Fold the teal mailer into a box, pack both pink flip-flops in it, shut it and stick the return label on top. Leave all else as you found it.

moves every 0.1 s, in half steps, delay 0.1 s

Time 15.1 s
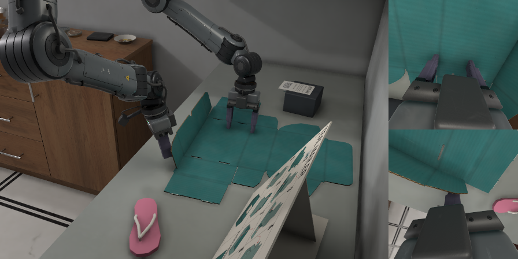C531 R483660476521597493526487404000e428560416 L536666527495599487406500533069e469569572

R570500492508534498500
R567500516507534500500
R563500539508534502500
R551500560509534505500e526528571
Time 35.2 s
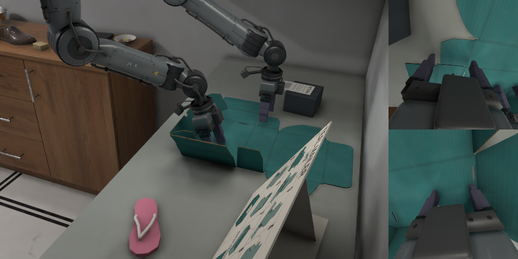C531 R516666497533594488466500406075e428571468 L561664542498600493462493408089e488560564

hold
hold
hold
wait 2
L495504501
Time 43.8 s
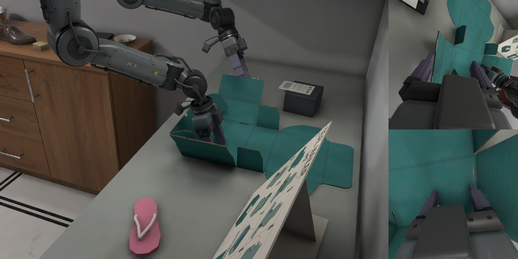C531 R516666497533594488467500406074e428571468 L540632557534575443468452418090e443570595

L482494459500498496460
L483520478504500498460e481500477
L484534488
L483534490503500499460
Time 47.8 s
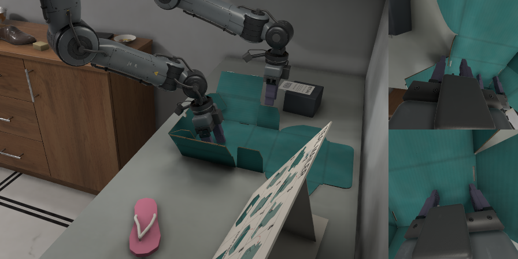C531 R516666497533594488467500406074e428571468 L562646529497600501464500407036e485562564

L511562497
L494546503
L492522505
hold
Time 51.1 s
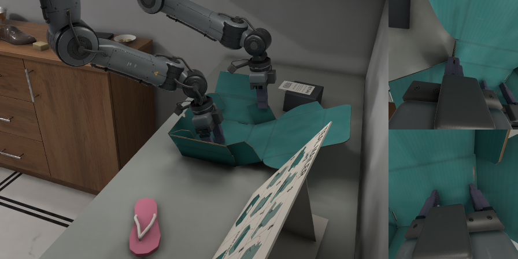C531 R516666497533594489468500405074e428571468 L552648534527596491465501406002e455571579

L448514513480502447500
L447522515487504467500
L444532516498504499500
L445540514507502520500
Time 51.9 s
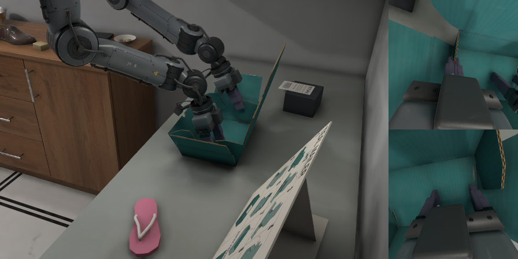C531 R516666497533594489468500405074e428571467 L537654540546587482465500406003e437571589

hold
hold
R486508492
R484482491500496504500
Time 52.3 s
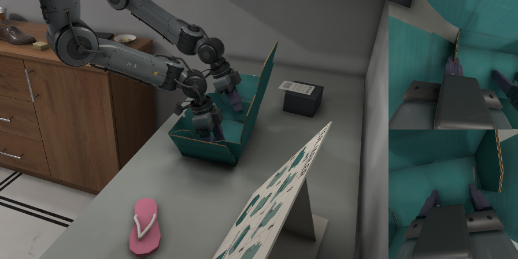C531 R516665497533594489468500405074e428571467 L536655540545587483464500407002e438571589

R481452493501470519500
R483430502502442536500
R481424501501428545500
R476426497501426542513
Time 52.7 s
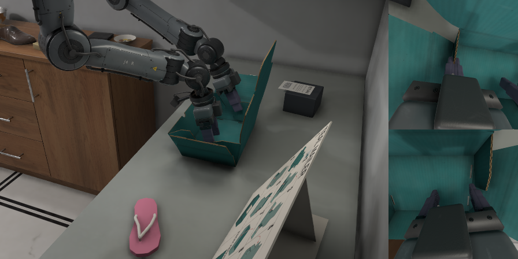C531 R512655496517599497497497400075e426572461 L536655540545587483464500407002e438571589

R464438490500422528500
R452452483499416513500
R445460479500414504500
R446466477499414502500
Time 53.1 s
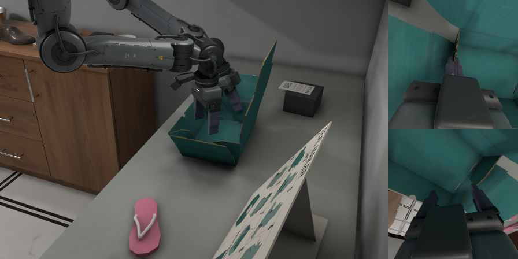C531 R503642494500600500555500417088e420572457 L536655540545587483464500407002e438571589

R454494468499414502500
R465522461500420500500
R484532472500452500500
R501528487500484500500
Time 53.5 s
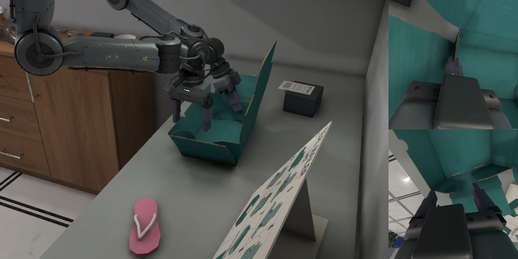C531 R494642488500600500593500463088e414571452 L536655540545587483464500407002e438571589

R521518492
R532508489
R539504486
R537506485
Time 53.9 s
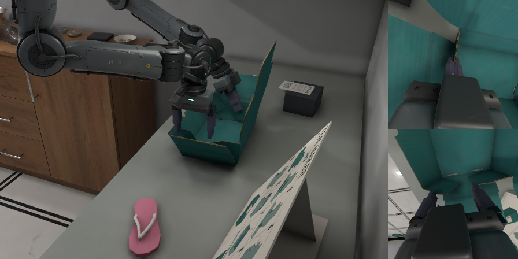C531 R500645486500600500594500466088e419571453 L536655540545587483464500407002e438571589

R534510485
R533514487500500500462 L495510497502500504519
R521514496
R505512508
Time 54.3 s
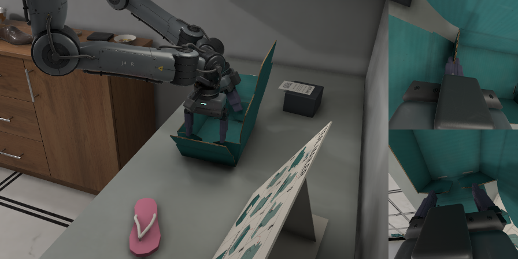C531 R508647483500600500594500466087e425572455 L536655540545588483465500406002e438571588

R497514512
R493516512 L497504498501502503500
R491516511
R488518509 L500492504
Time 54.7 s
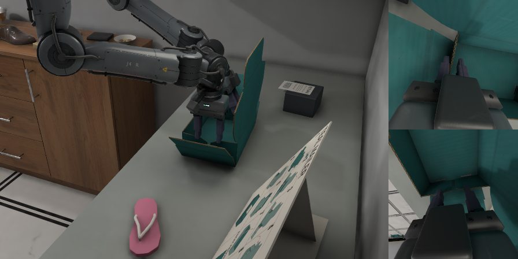C531 R508648485501600500594500466049e426572454 L535656539544588483464500407021e438571588

R486518508 L502460520497500494500
L504426540494498487500
L506412552495498485500
L511412553495498485500
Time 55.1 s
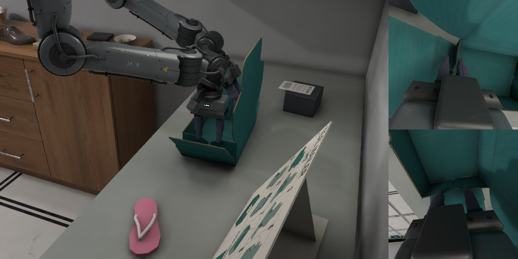C531 R508648485501600500594499465048e426572454 L537644544550585481465500406021e431569595

L515420558494498487500e467488529
L520432565492500490500
L526460578486500496500
L530488587481500505500
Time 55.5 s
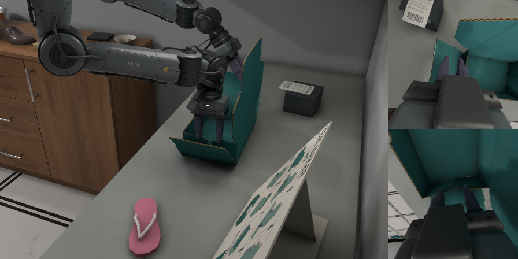C531 R508648485501600500594499465048e426572454 L542628557557579477465497406021e427567601

L527514581475502515500
L524526565473502519500
L512520535481500512500
L498508511
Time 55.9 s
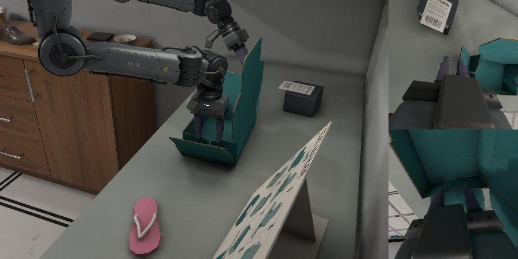C531 R508648486501600500594499465048e426572454 L548630573549579463467478408021e438567606

L493504500499502502500
hold
hold
L499522509496502507540
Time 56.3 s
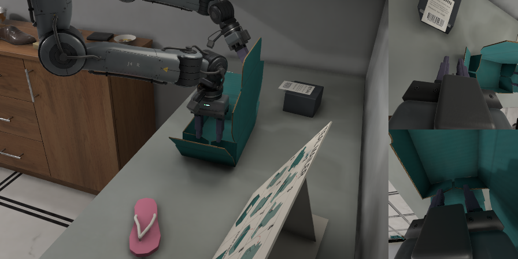C531 R509648486501600500594499465048e426572454 L548631574548578461466476409021e439567606

L503540515488502512540
L507546520485502514540
L503544515486504515540
L494534494486504512539
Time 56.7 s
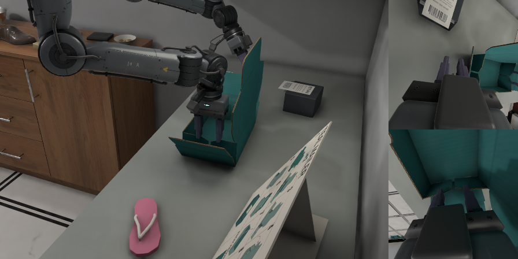C531 R508648486501600500594499465048e426572454 L550639576541579454467465412034e449567608

L483526469482502510500
L479524457481500509500
L480522456482500510500
L476520446483502509500
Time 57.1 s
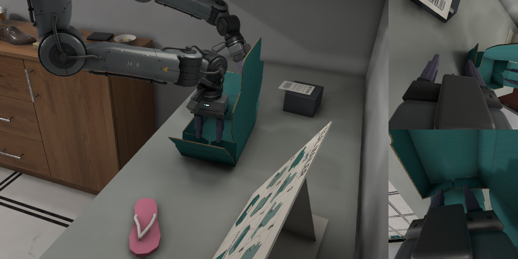C531 R508648486501600500594499465048e426572454 L548644571534574443469451418065e454568606

L472518437483502509500
L471516434485502510500
L471514434486502508500
L466512424488504509500
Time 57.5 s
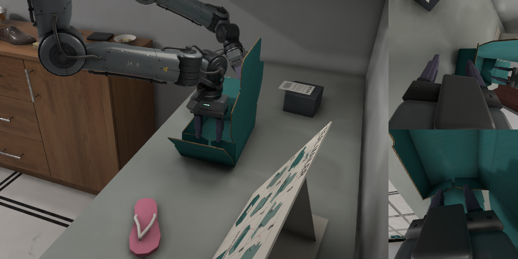C531 R508648486501600500594499466050e426572454 L544646559529568433472439426065e456569601

R488516497499500502500 L471502427492504509500
L480490447496502507500
L480486451499500502500
L478490450504500498500
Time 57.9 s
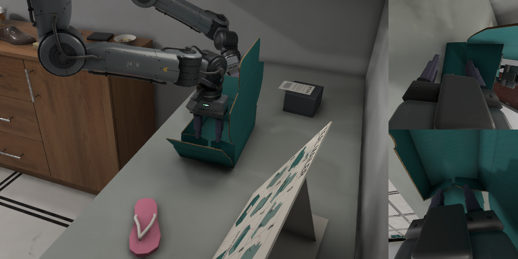C531 R508648486501600500594499465050e426572454 L538646545523566428474433430065e453570596

L480498451508500498500
L480508458517502494500
R490516501 L487514474524502491493e461502475
L491518488526500492500
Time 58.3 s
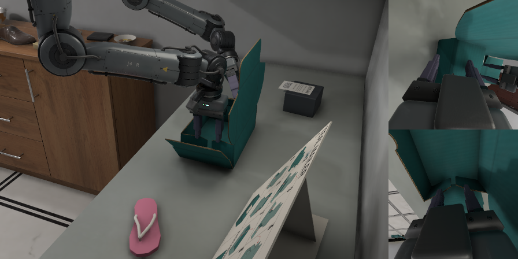C531 R508649486501600500594499465050e426572454 L535646537526571435471441424065e446571591

L491518495523500493500
L494518499521500492500
L495520501520500493488
L497518505522500494500
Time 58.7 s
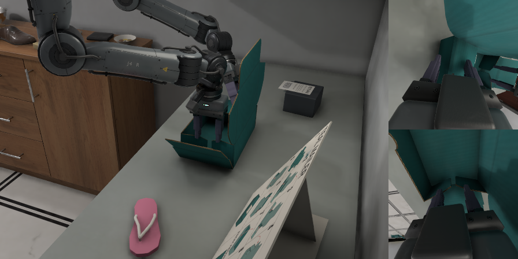C531 R508649486501600500594499465050e426572454 L535648535530578445469454417058e442571589

L497520510523500493500
L496522507523500493500
L497522505523500493494
L497522505523500493500
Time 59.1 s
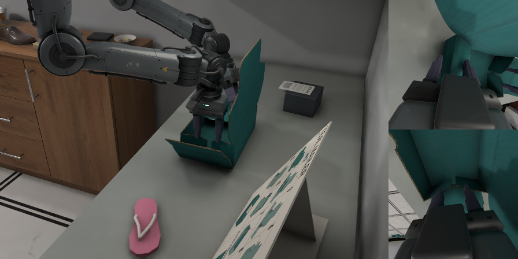C531 R508648486500600500594500465050e426572454 L535652535535584459466470411045e439571589

L497522510520500493500
L497524510520500493500
L498522508523500493495
L497522505523500493500
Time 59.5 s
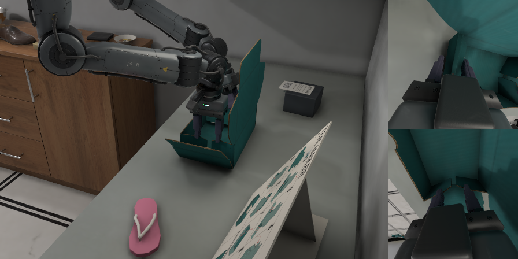C531 R508648486500600500594500465050e426572454 L535656536539587471465485408040e440571590

L499520506521500492500
L500520504520500493500
L500518504517498494489
L499510509
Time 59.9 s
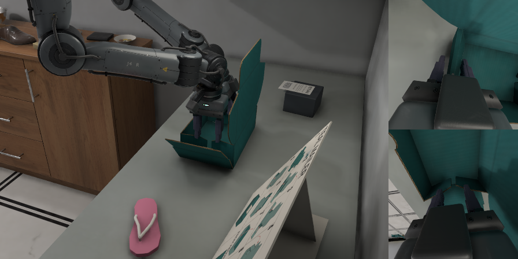C531 R508648486500600500594500465050e426572454 L535660536544588484464501407033e443571589

L500500512500500500490
L503496515494500503500
L504494514491500504497
L504492514497500501500
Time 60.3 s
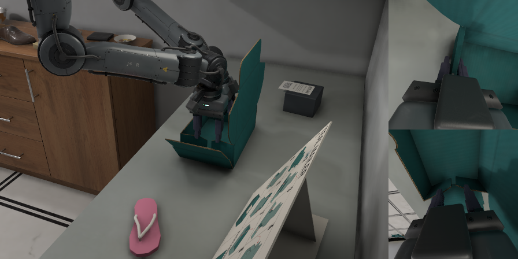C531 R508648486500600500594500465050e426572454 L535661538544588484465500406017e442571590

L507492516
L506494513501500498489
hold
L506496510500498500500
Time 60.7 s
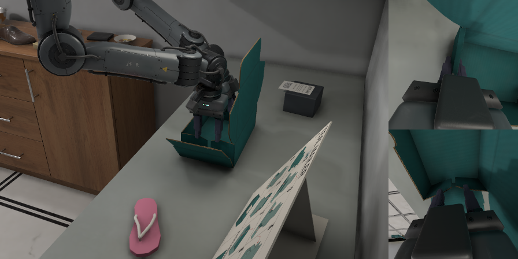C531 R508648486500600500594500465048e426572455 L535660538544588483464500407013e442571591

hold
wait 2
L506504510
L506512510
L506514510
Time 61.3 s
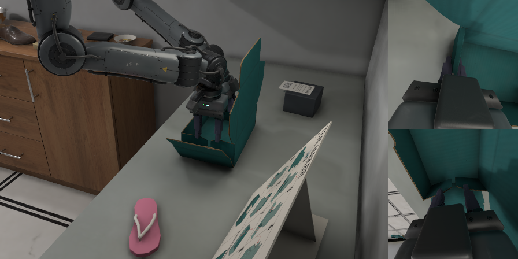C531 R508648486501600501594500465048e426572455 L535661539544588483464500407012e442571590

L504518509500498500509
L504520509
hold
L504526509
R491514499 L504532509
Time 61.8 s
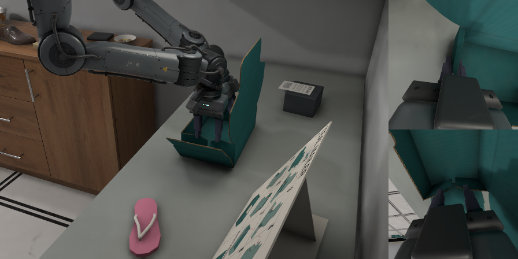C531 R508648486500600500594500465048e426572455 L535661539544588483464500407014e442571590

R492506498 L504530509
R496496495 L504532509
R499486495 L504530509
R504478498500504500470
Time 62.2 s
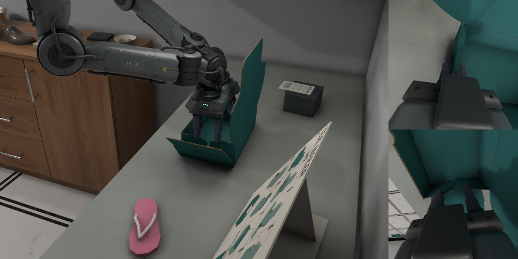C531 R507647485500600500594500465050e426572455 L535663539542589483464500407014e444571589

R509474501500526500500
R511474504500550500500
R513474505500560500500 L505528508500498496500
R513474505500562500500 L505526508
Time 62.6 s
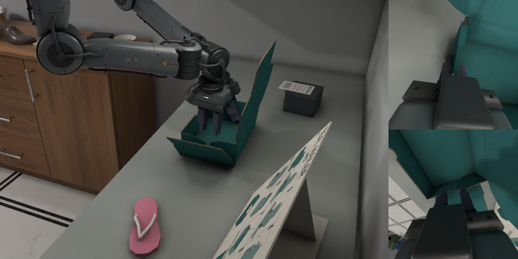C531 R509642486500600500579500438020e425572458 L535663539542589484464500407014e444571589

R513474505500562500500
R511476504499560497500
R508478498501558482500
R504482489503558467500
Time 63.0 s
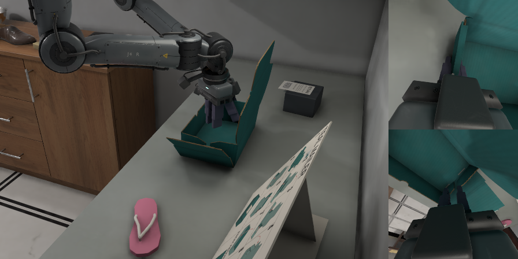C531 R512637487503600500548499412020e425572459 L535663539542589484464500407014e444571589

R499486486504556461500
R504484486504556458500
R502482485504558458500e501484412
R499480481504556458500e522484427
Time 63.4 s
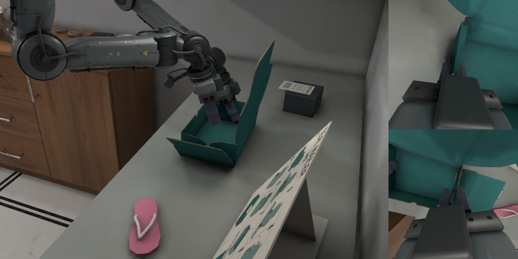C531 R512633483535594494498494400020e418569439 L535663539542589484464500407014e444571589

R497480477503554460500e531488451
R494478466502548462500
R483472446501528470500
R473470424501510479500e459472432
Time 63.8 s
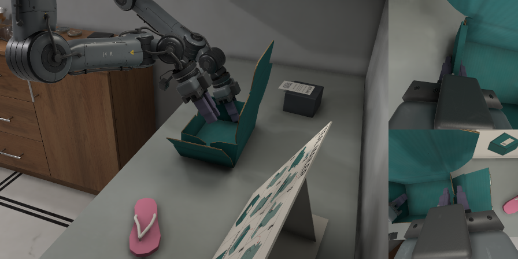C531 R510627476555581481466501406020e421567430 L535663539542589484464500407014e444571589

R469480410507502488500e440452404
R472494414517500491500e432434395
R477510424526500492500e439424402
R484524437531498495500
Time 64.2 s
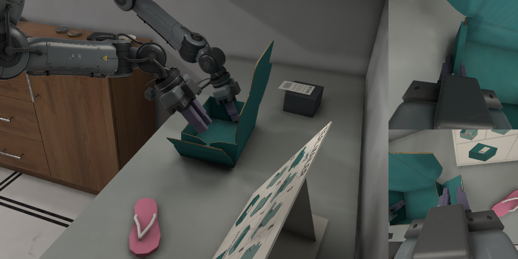C531 R504625459561578487465512407020e410558414 L535663539542589484464500407014e444571589

R489522463523498500500
R494510487
hold
hold
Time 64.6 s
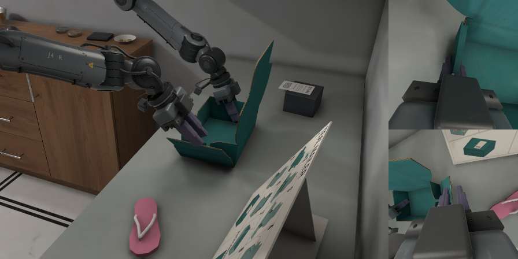C531 R502628452562579498466524409020e405547403 L535663539542589484464500407014e444571589

hold
R502500501
R504500500
R507498500
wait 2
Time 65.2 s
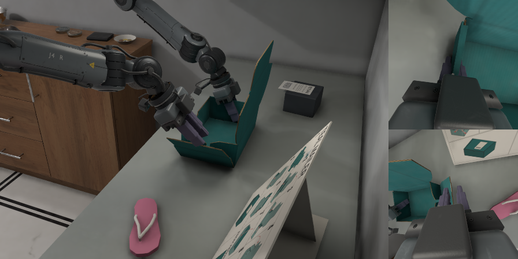C531 R503628452562579498466524409020e405547403 L535663539542589484464500407014e444571589

hold
R493526484509500501540
R484550468518500501540
R479558457521500501540
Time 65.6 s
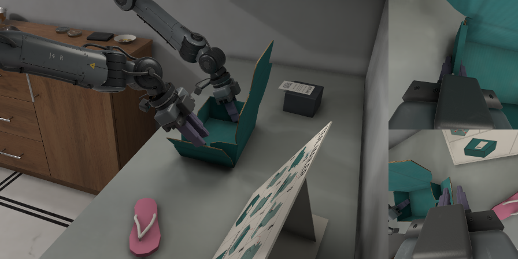C531 R502632450561579501466528410020e404546401 L535663539542589484464500407014e444571589

R481554466521500501540
R496542495520498498540
R510528527521498496526
R517522542521498496500
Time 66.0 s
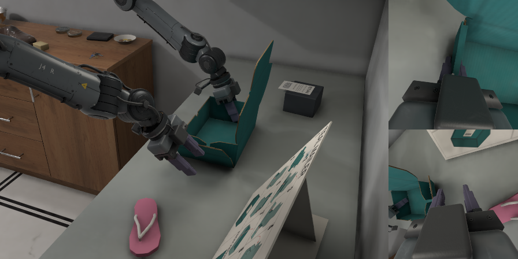C531 R500642446562577514467542415061e404546401 L535663539542590484464500407014e444571589

R518520545519500495500
R520516553517498494500
R524514563516498496500
R525512564516498496500e521530531
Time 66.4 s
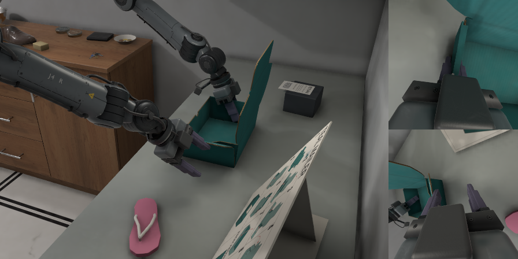C531 R504646456565571525470555422065e406552407 L535663539542590484464500407014e444571589

R526510566516498496500e524528530
R524508577516496500500
R526498566512496500500
R522490553507496500500
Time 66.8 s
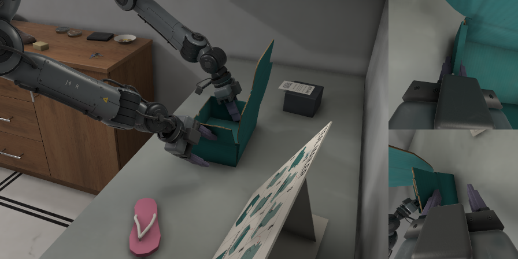C531 R510647471566566536472566430065e411557414 L536663540542590485465500406014e444571589

R517486550502498501500
R518488548496500502500
R517494547492500502500
R513504540484498507500
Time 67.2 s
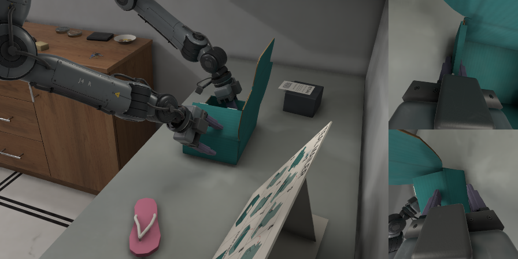C531 R514645480565567536472565429065e414561419 L536663540541590484465500406014e444571589

R508512526475500511493
R501516510473500510500
R498516503476500509500
R497516498479500508500
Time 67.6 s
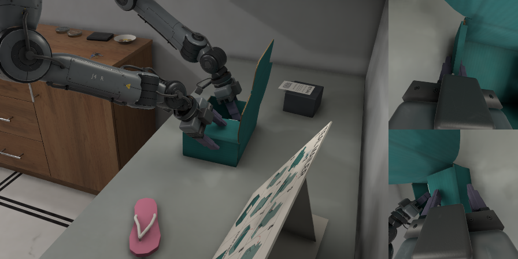C531 R516647485561576525469551420064e418564424 L536663540542590485465500406014e445571589

R496518495479500508493
R496518495479500508500e521508512
R496518495481500509500
R496518495481500509500
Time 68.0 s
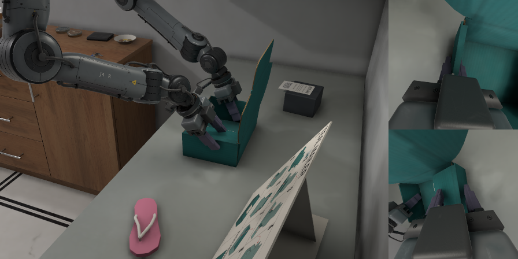C531 R516650485556582513466537414051e422566427 L536663540541590485465500406014e444571589

R496518495479500508493
R498518496479500508500
R498520496481500509500
R498520496482500508500
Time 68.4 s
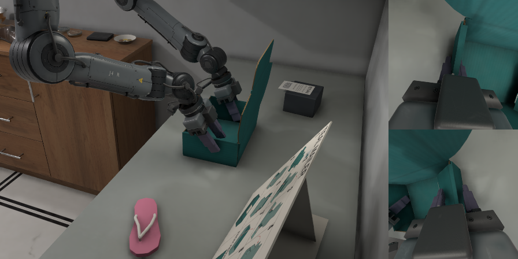C531 R515654485551586500464522409045e427568432 L536663540541590485465500406014e444571589

R498520496480500507495
R498520496479500508500
R498520496479500508500
R498520496479500508500
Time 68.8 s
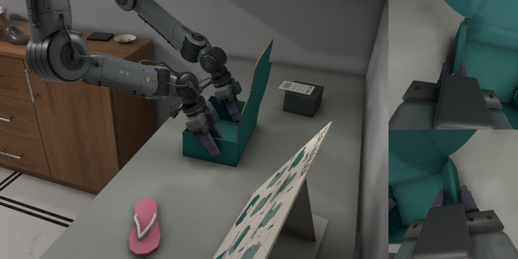C531 R516658485546588488463506407040e433569437 L536663540541590485465500406014e444571589

R498518496482500508489
R497510494494500503500
R493504491503500499490
R492502486505502499490
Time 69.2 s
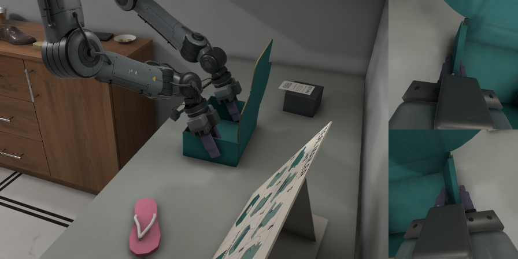C531 R515660484543588482464498407029e435569439 L536663540541590485465500406014e444571589

R491500483503502499490
R492496482
R492496482494500503500
R494498483494500503490
